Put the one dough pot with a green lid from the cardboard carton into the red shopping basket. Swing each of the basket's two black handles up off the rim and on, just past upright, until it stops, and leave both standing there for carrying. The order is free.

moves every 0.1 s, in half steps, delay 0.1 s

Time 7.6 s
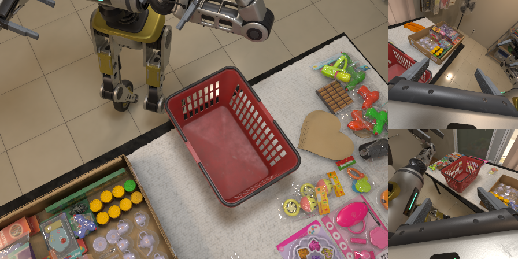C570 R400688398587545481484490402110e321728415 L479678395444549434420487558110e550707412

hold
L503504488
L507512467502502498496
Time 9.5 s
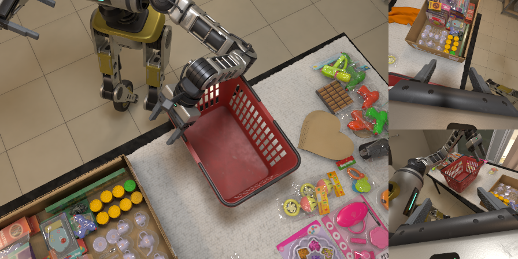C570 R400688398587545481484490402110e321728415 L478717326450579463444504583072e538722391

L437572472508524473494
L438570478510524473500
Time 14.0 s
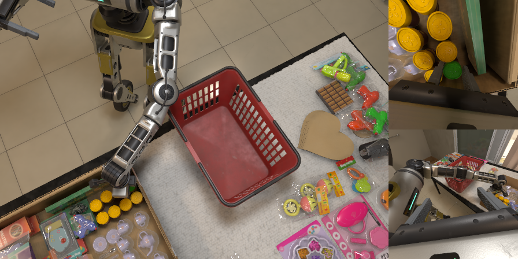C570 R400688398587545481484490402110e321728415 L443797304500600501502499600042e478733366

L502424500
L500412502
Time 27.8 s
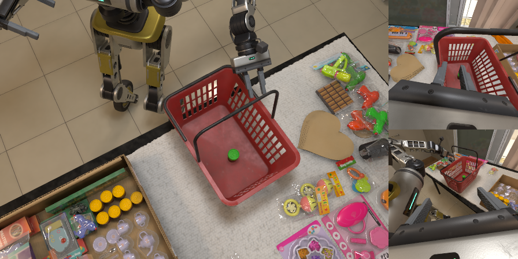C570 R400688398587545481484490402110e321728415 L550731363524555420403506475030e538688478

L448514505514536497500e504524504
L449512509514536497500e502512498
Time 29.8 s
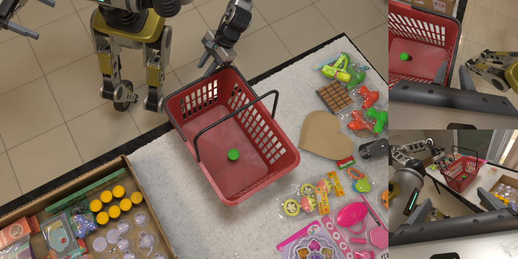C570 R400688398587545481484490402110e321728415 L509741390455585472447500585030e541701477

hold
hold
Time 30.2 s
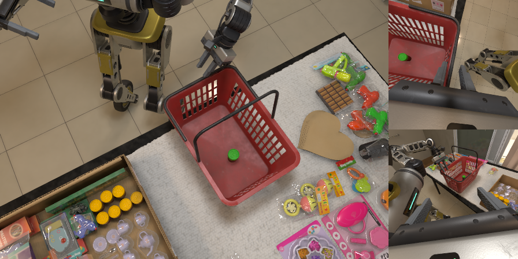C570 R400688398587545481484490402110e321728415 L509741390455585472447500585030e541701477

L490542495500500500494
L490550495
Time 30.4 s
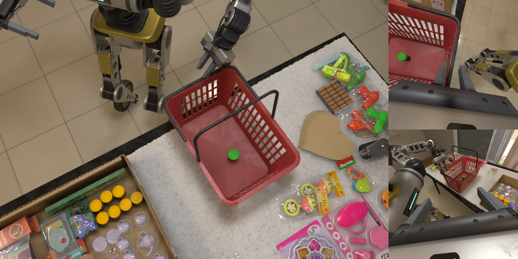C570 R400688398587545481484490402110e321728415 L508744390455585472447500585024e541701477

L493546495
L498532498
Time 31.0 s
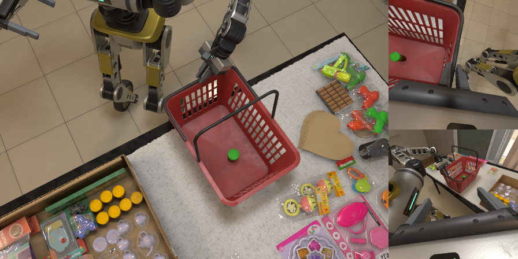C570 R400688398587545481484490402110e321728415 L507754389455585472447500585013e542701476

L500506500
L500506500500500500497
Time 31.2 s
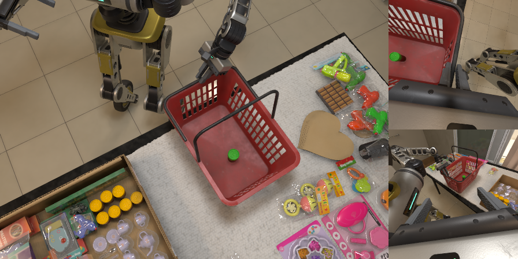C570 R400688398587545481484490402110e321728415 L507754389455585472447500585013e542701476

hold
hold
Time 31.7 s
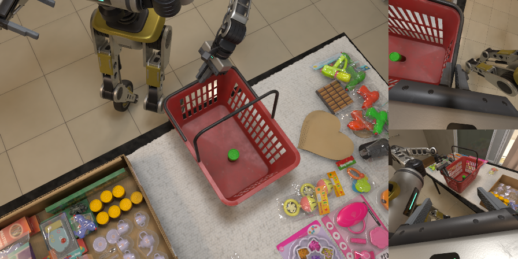C570 R400688398587545481484490402110e321728415 L507754389455585472447500585010e542701476

L498452500500500500497
L502444498502500500507
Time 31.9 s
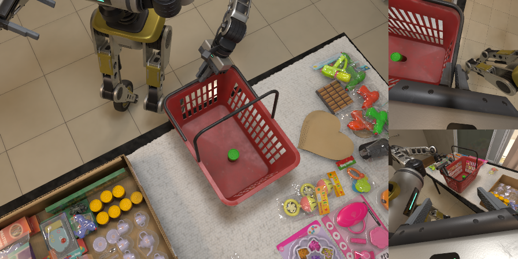C570 R400688398587545481484490402110e321728415 L507750389455585472447501585010e542700476

L505436491e509496487
L511432483e514496477
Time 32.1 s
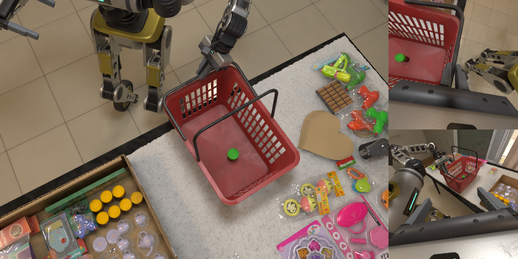C570 R400688398587545481484490402110e321728415 L507743389455585472447500585010e542699475

L514432475e518494472
L517434470498500500500e519492464
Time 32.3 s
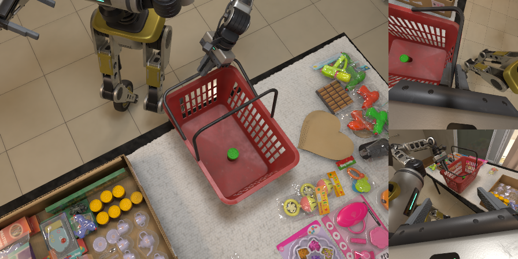C570 R400688398587545481484490402110e321728415 L508738387455585473447499585011e543699473

L523438462496500498500
L526442453492500497500
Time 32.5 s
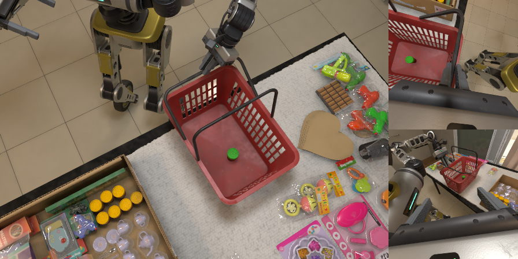C570 R400688398587545481484490402110e321728415 L511729383455585473447500585011e546698467

L531450447483500491500
L533458443472500484510
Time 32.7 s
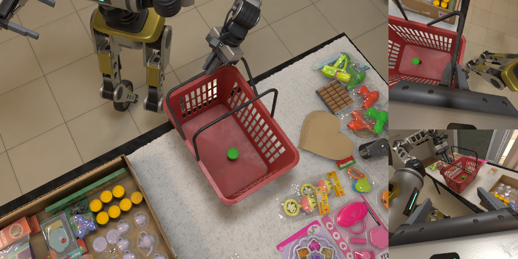C570 R400688398587545481484490402110e321728415 L513724380456585471448502585011e547697464

L535466441468498481508
L535470441468498481508
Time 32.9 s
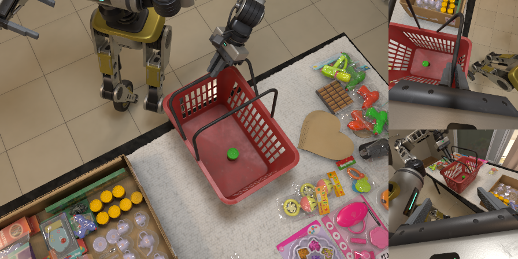C570 R400688398587545481484490402110e321728415 L517718373462584461448516584020e549697461

L538470436468500481500
L542472432470500483524
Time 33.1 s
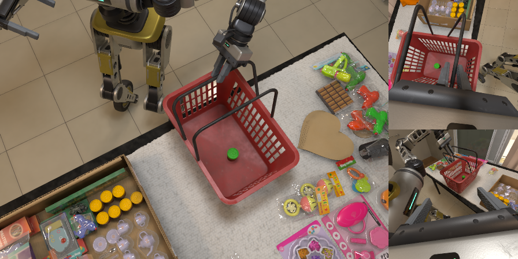C570 R400688398587545481484490402110e321728415 L521715366468581452449529581018e550697458

L547478425481500488500
L547484423490500495532
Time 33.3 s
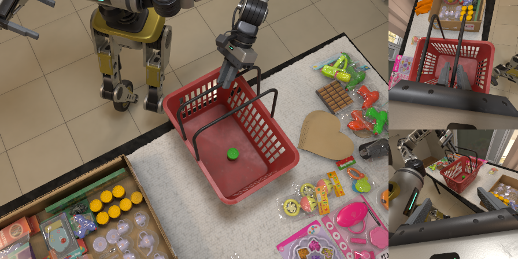C570 R400688398587545481484490402110e321728415 L524713361472579445451537579018e550697457

L542494430
L537500442
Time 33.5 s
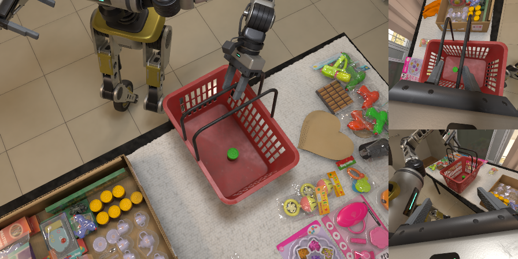C570 R400688398587545481484490402110e321728415 L531711351473577442452542577050e552697447

L526504455
L519504468500498498500
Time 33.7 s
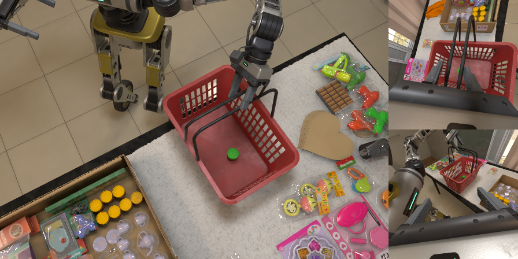C570 R400688398587545481484490402110e321728415 L534711345473577442452542577050e553697442

L511502483
L504500496
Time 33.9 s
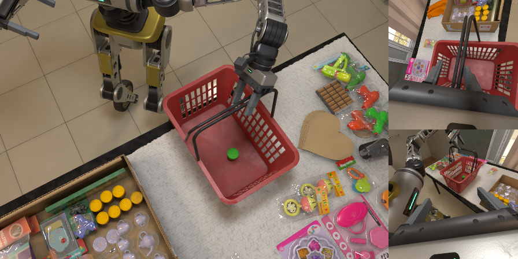C570 R400688398587545481484490402110e321728415 L536711343473577442452542577050e553697441

hold
hold
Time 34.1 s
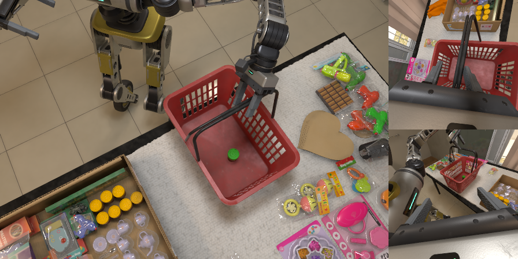C570 R400688398587545481484490402110e321728415 L536711342474577442452542577050e553697440

L497484512
L491468529500500502507
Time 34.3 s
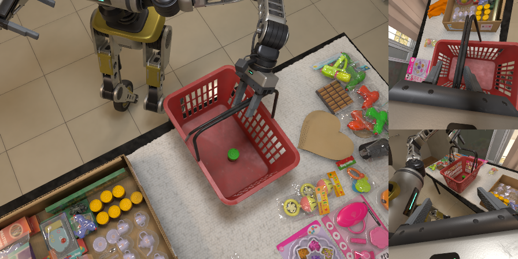C570 R400688398587545481484490402110e321728415 L536710343474577442452542577050e553697441

L472458551505502512500
L454456568510504523510e498506526
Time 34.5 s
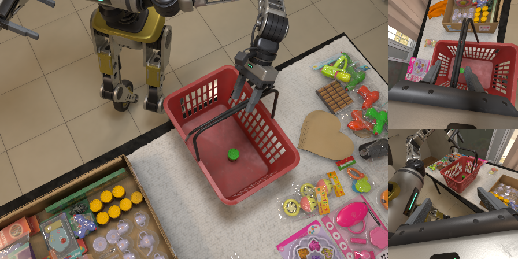C570 R400688398587545481484490402110e321728415 L534707346473577442452541577057e553697442

L443458575513504531500
L441462576513504533504
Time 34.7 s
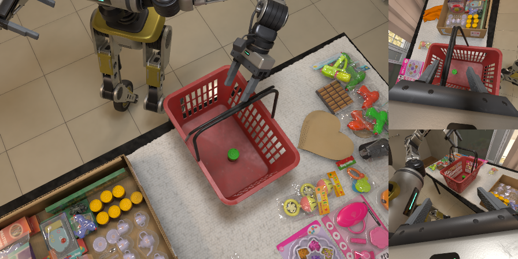C570 R400688398587545481484490402110e321728415 L527701356462576447448531580066e553697447

L449468563512504527500
L464476545510504519500
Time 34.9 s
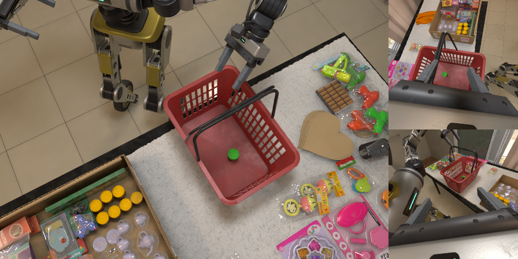C570 R400688398587545481484490402110e321728415 L522697363454573450446522582070e552698450

L482488524505504512500
hold
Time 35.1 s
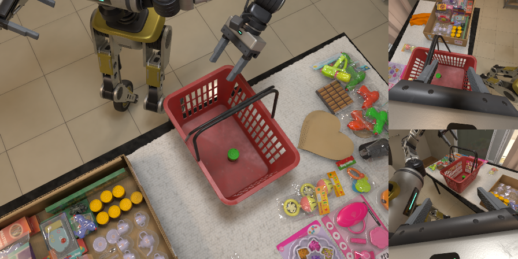C570 R400688398587545481484490402110e321728415 L519696366450572452447518583070e552698451

hold
hold
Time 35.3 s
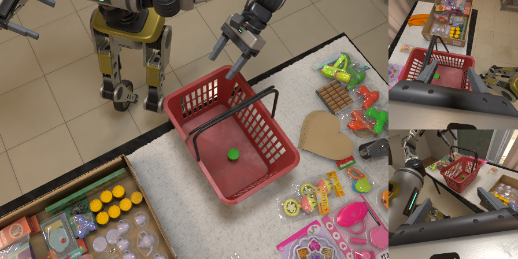C570 R400688398587545481484490402110e321728415 L519696366449572452447517583070e552698451

hold
hold
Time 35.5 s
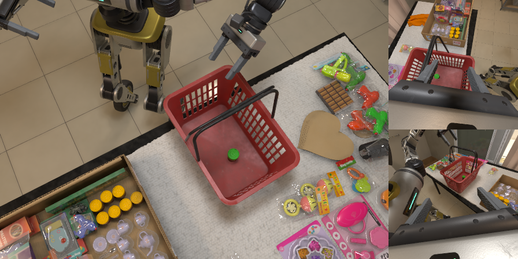C570 R400688398587545481484490402110e321728415 L519696366449572452447517583070e552698451

hold
hold
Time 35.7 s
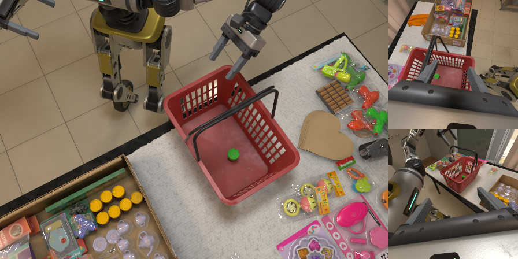C570 R400688398587545481484490402110e321728415 L519696366449572453447517583070e552698451

hold
hold
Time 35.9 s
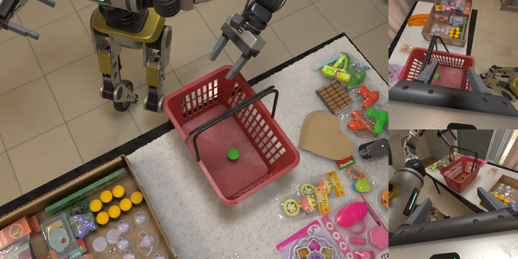C570 R400688398587545481484490402110e321728415 L519696366449572453447517583070e552698451

hold
hold
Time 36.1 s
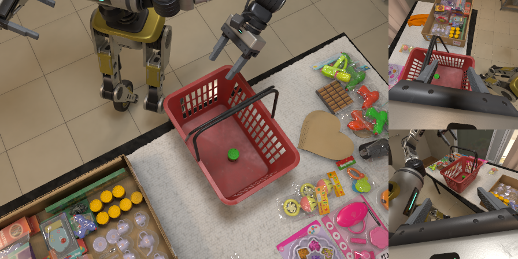C570 R400688398587545481484490402110e321728415 L519696366449572453447517583070e552698451

hold
hold
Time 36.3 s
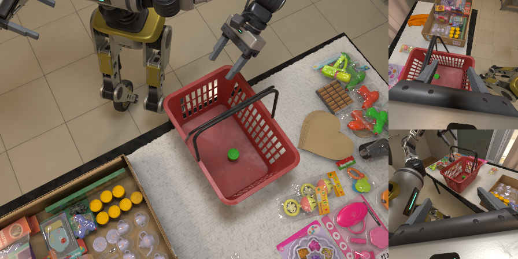C570 R400688398587545481484490402110e321728415 L519696366449572453447517583070e552698451

hold
hold
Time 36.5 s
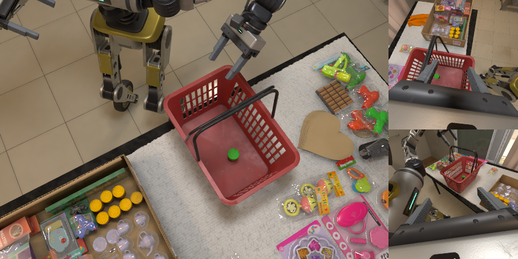C570 R400688398587545481484490402110e321728415 L519696366449572453447517583070e552698451

done
